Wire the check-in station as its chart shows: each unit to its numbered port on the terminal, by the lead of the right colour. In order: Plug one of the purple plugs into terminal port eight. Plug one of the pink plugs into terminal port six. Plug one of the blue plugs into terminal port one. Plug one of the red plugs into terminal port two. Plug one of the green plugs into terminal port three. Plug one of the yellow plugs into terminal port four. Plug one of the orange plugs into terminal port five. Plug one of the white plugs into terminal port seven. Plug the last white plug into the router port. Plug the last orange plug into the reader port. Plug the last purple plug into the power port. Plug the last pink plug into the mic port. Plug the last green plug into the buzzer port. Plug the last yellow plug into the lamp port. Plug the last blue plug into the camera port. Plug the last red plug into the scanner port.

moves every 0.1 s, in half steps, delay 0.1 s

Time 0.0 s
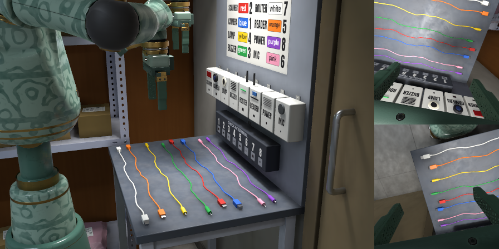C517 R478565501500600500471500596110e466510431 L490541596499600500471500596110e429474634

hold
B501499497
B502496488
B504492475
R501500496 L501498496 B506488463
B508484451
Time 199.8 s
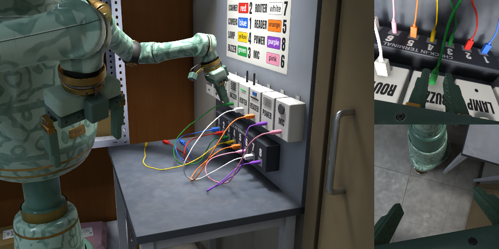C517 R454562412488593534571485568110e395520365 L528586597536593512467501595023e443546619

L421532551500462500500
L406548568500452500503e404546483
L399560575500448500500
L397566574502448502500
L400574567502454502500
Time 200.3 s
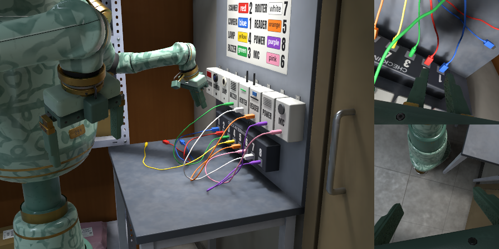C517 R454562412488593534571485568110e395521365 L504598613529593525433501574026e419556615

L401578563500460502500
L402582557500464500500
L402582555502464500500
L397578549502460500500
L392570544500456502500
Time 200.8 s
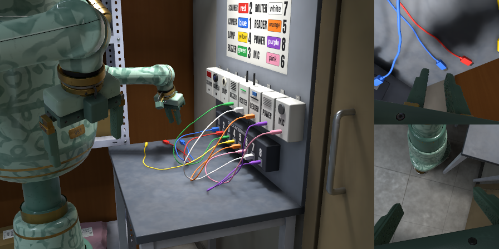C517 R454562412488593534571485568110e395521365 L479619628518593533412501547026e397561604

L390556536500450502500
L395542529502446500500
L410532521502450500500
L430528518500458500500
L456534517500474502500
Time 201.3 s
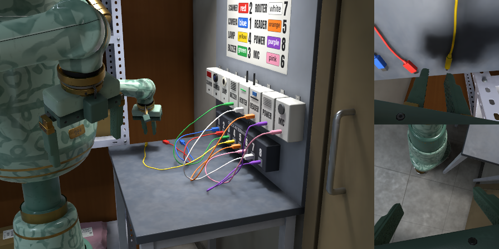C517 R454562412488593534571485568110e395521365 L454631635502593537400500505026e386565592

L479538520500488502500
L492528513500496500500
hold
hold
hold
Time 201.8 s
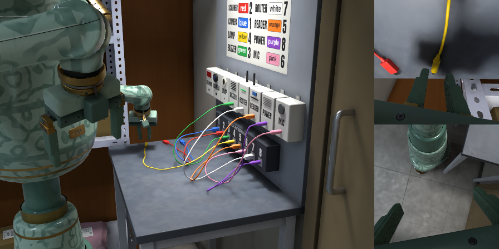C517 R454562412488593534571485568110e395521365 L451636638500593537400500499026e387566591

L503516506e509500507
L506532509500498500500e517506507
L506536509
L501530504
L500520500
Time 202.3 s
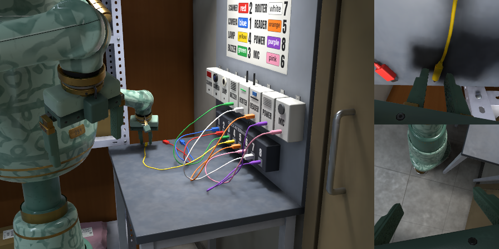C517 R454562412488593534571485568110e395521365 L452643640499593537400500498026e390567591

L500514498
hold
hold
L498506500500500502475
hold
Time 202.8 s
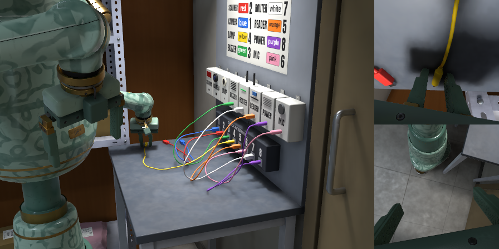C517 R454562412488593534571485568110e395520365 L452644640500593538400501498011e391568591

hold
hold
hold
hold
L496480501498502502500
L498454498498504502500
